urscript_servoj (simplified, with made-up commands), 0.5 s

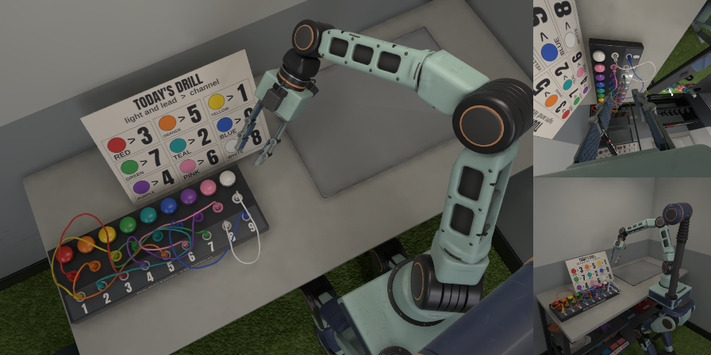R joints 31 30 47 95 20 70 -107, 464 203 266, -22 61 -76, -93 -36 -2, 45. Torso joints 282. Base. Camera 85 351 1178, 31 -15 -94, -45 -89 -1
servoj([0.5443, 0.5271, 0.8265, 1.6621, 0.3443, 1.2169, -1.8598])
rq_move(172)
set_torso([0.282])
set_base([0.000, 0.000, 0.0000])

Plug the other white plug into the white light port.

servoj([0.5236, 0.4831, 0.8314, 1.5539, 0.3008, 1.3590, -1.8184])
rq_move(57)
